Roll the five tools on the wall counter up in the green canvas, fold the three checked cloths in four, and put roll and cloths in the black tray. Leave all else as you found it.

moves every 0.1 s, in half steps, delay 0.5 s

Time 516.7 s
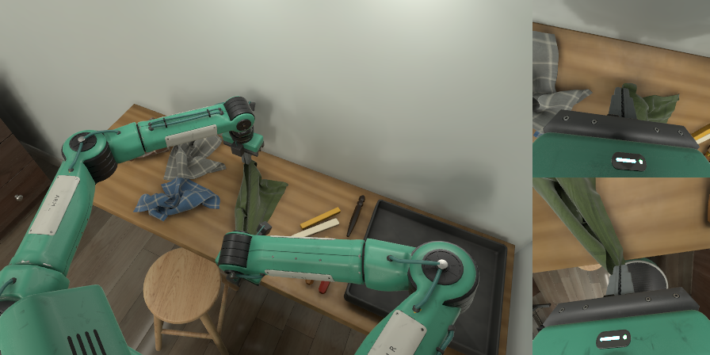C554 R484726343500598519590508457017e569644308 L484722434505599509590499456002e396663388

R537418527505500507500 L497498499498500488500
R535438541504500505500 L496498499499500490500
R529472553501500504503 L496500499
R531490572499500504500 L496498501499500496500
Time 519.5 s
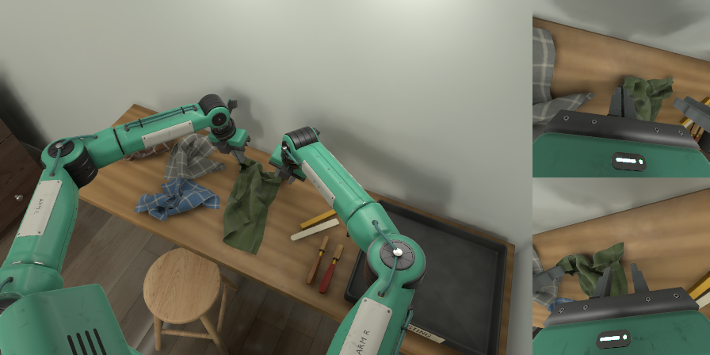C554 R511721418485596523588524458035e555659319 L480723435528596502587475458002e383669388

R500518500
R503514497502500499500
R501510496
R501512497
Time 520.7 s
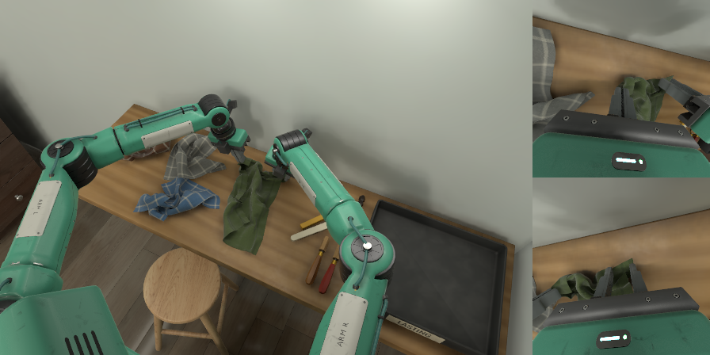C554 R509730426491596528588520458031e547664324 L480723435528596502587475458002e383669388

hold
R499512496
hold
R499512496500500500494
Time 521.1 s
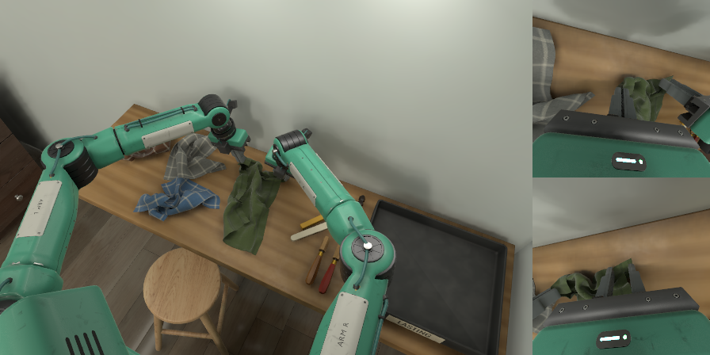C554 R509730426491596528588520458027e547664324 L480723435528596502587475458002e383669388

hold
hold
hold
R499510496501500502494
hold
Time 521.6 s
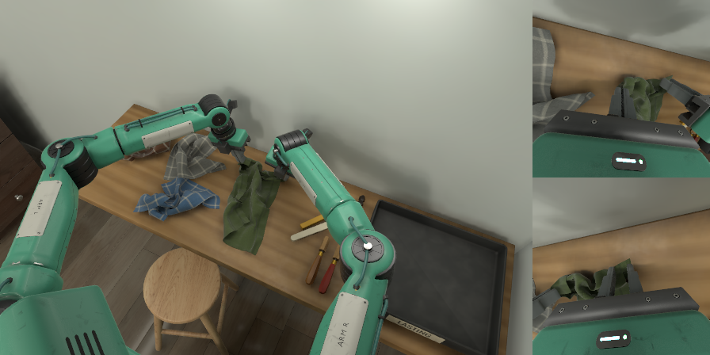C554 R510730426491596528588520457016e547664324 L480723435528596502587475458002e383669388

hold
hold
R499510498498500501497
hold
R499508496500500500503
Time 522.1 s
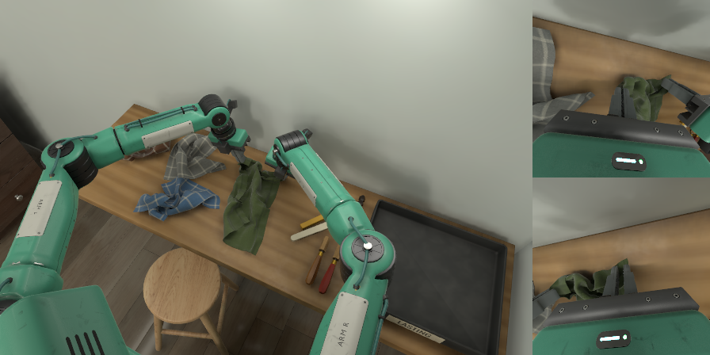C554 R510730426491596528588520457010e547664323 L480723435528596502587475458002e383669388

hold
R499508496500500500497
hold
hold
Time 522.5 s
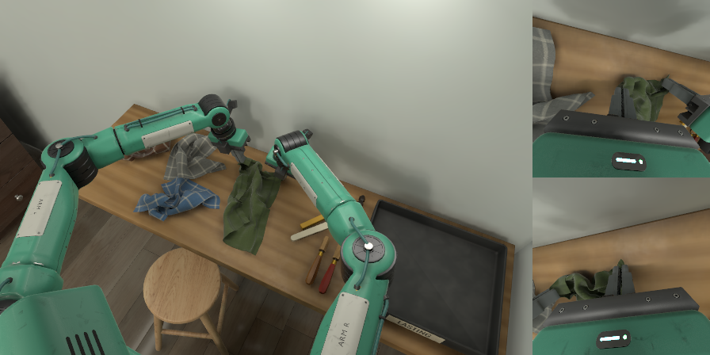C554 R510731426491596528588521457005e547664324 L480723435528596502587475458002e383669388

hold
hold
R499510496500500500504
hold
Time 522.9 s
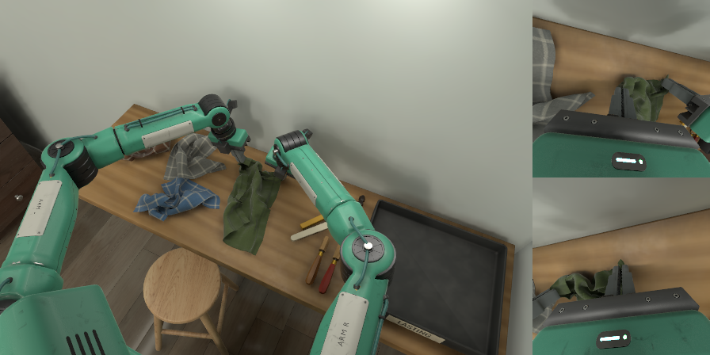C554 R510730426491596528588521457002e547664324 L480723435528596502587475458002e383669388

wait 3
R504496492498500501490 L503490497
R508482487 L504482494503500501500
R514460478498498501500 L504468488503500503500e507480502
R515440471497498503500 L504458482e510474503
R514432468 L503454480501500504500
R511434466496500501500 L502454480
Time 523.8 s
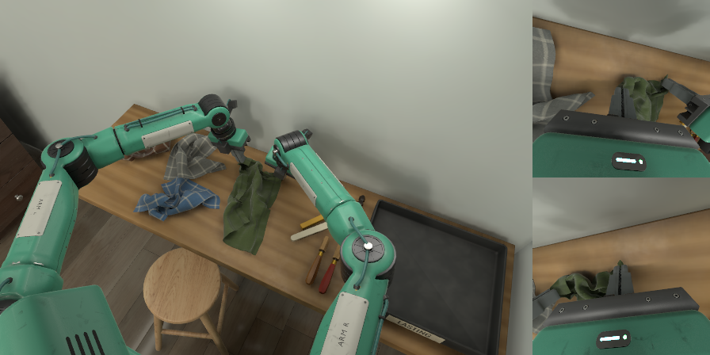C554 R509730426491596528588521457002e547664323 L480723435528596502587475458002e383669388

R509438465496500501500 L501454478
R509434465496500501500 L500450475499500503500
R506434462496498501500 L498448471
R504434456494498502500 L497444467499500503500
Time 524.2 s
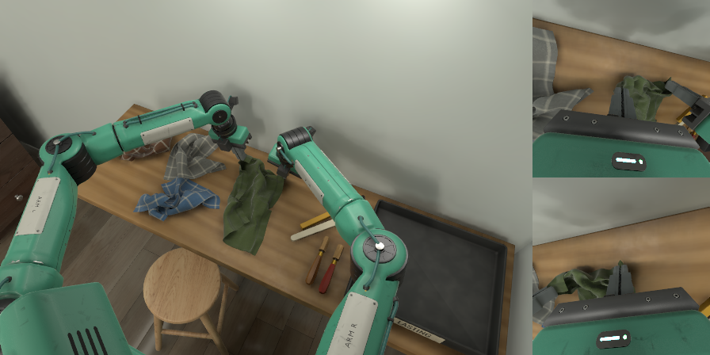C554 R512724422490596526588521458002e552659321 L481717433527596503588477458002e383665388

R501434453 L494446464499500503500
R498434452496500499500 L492444458499502503500e495472498
R497434450494500500500e514462478 L490442455497502503500e494468496
R494434447 L489438451
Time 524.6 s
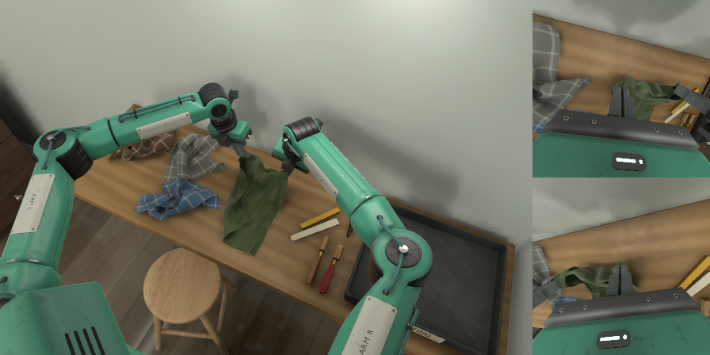C554 R514710416489596524588520457002e559651317 L481708429525597503588479457002e383661388

R493432443496498501500 L487438450499500503500
R488436441494498502500 L485440446499500504500
R489440445 L486442448
R489448451496500499500 L486448454499500503500
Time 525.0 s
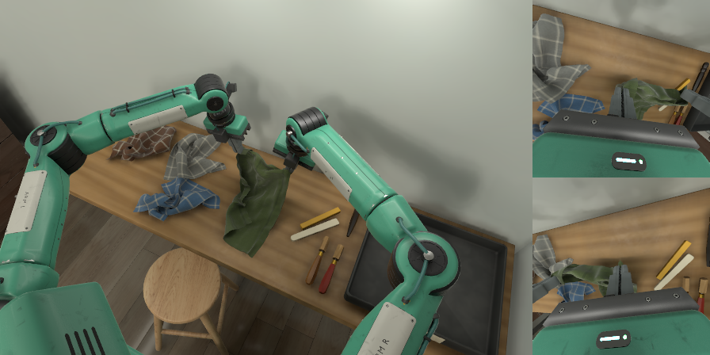C554 R514695405489597521588519457002e565641310 L479695421523597502588480457002e380653387

R492460460 L487460464
R492472471496500501500 L491472474498500501500
R497486484 L497486486
L500494494
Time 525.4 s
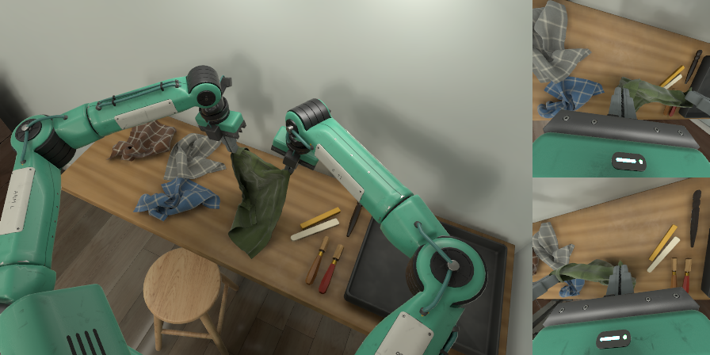C554 R512682394488598517589518458002e569633304 L477683411521598501589482457002e377647386

hold
R499498498
hold
hold
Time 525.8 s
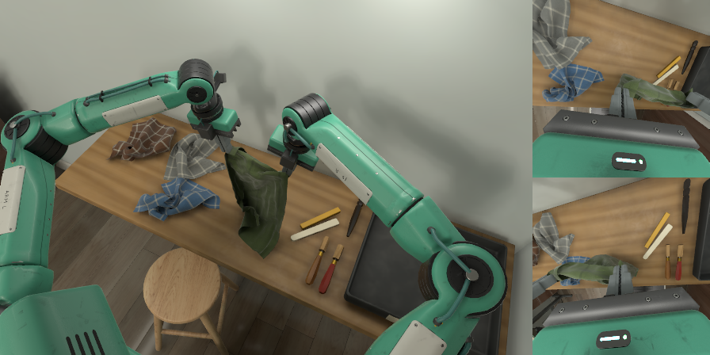C554 R511675387488598516589517457002e570630302 L474676405520598501589482457002e375645385

hold
hold
R498484488 L496484489503508501500
R493468479 L491468480503516501500e499484496
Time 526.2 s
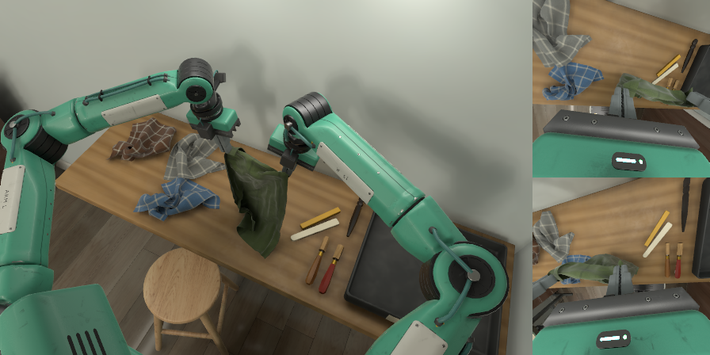C554 R511674387488598515589517457002e570630302 L474675404520598500589482457002e375645385

R486450465e499472485 L484450465504524501500e491476493
R480440456 L478442457506530500500
R479438452 L476440451508532499500
R478444450 L476444451506534500500
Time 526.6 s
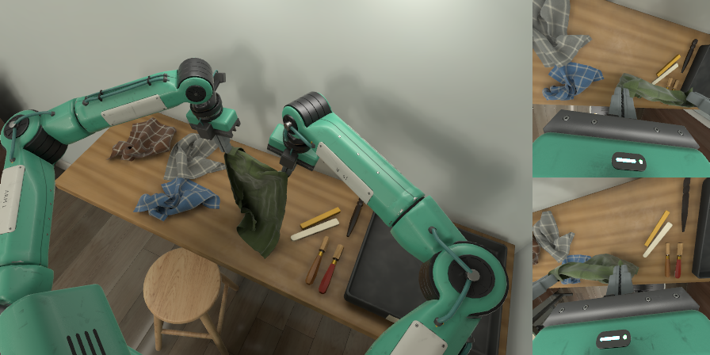C554 R510674387488598515589517457002e570630302 L474675404520598500589482457002e375645385

R480452450 L476452451507534502500
R480456448 L476458449507534502500
R476466445 L475466447506534500500
R474474443e505480479 L474474443506532500500
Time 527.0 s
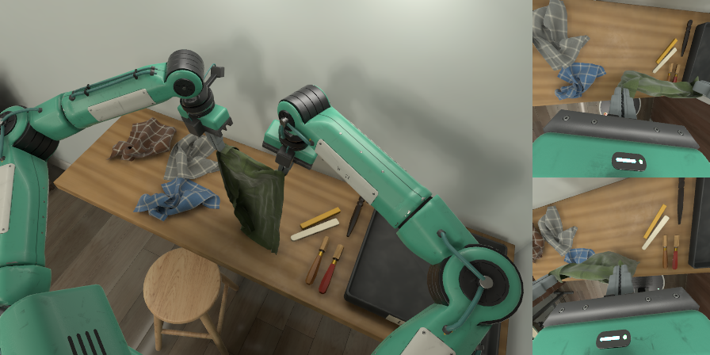C554 R507664379488598515589517457002e571625298 L471665397520598501579484441002e373641384

R474486443502500499500 L472486444507532502500
R474492439 L471494440509532501500e476494492
R470498434504500499500 L469500435511532500500
R467498429504500499500 L466500427511532500500
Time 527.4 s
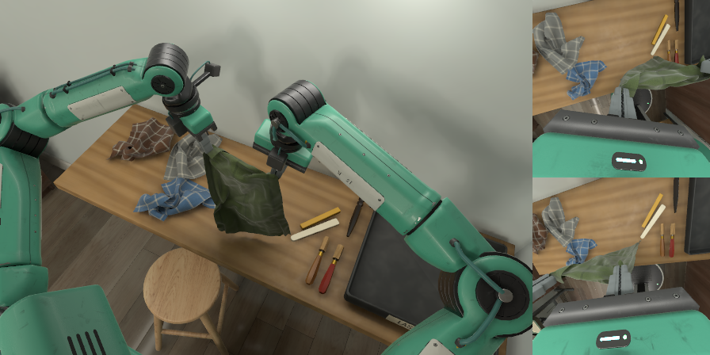C554 R503654369488598515589517457002e572619294 L466655387520598501562488422002e370637382

R465500425506500498500 L465500423511532500500
R465500425506502498500e504480475 L464502428512532498500
R470502432504502499500e501480478 L468502433512532498500
R472502440504500499500e498482484 L472504440511532500500
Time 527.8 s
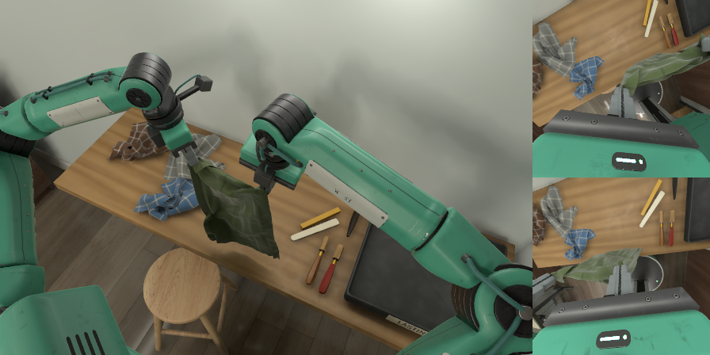C554 R498652357489598517589517457002e573615289 L460653375520598502542493410002e365636381

R480504454504500499500 L480506456509530501500
R487510469504500499500 L487510469509528501500
R491526480502500499500 L491526480509524501500
R492546484502500499500 L494546483509520501500
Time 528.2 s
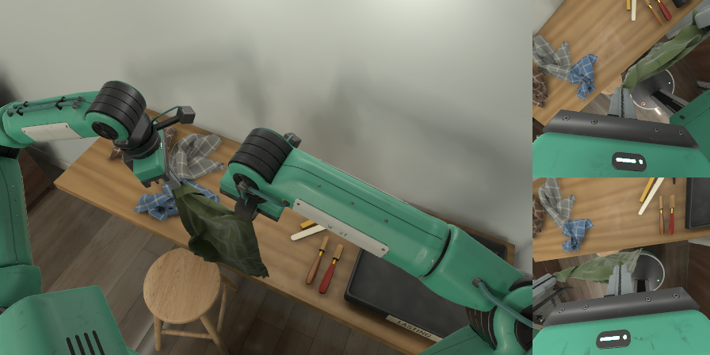C554 R491652342491597521589517457002e575611284 L452653360522597506520502402002e359636378

R495568485 L495568487507520502500
R495582487502500499500e503524516 L496580489506520500500
R497584491502502499500e502522518 L497582491506516500500e480542498
R497580492504500499500e501526521 L497580492506514500500e484536497
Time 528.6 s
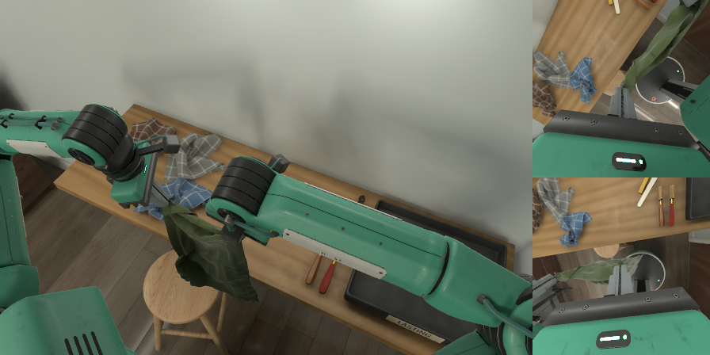C554 R487654334492597524589518457002e575608280 L448655352523597508498509400002e356637377

R498564494e502524518 L500562494504512501500e492532501
R501544497502500499500 L501544496503508501500
R501522497 L501522497503504501500
hold
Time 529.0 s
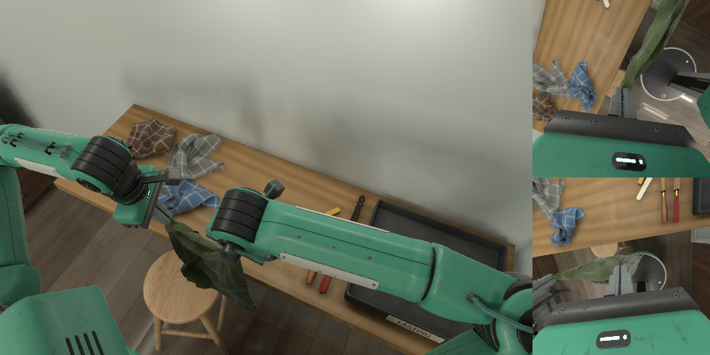C554 R485671331493597525589517457002e576613284 L447672350524596510483514403002e352646378

hold
hold
hold
hold
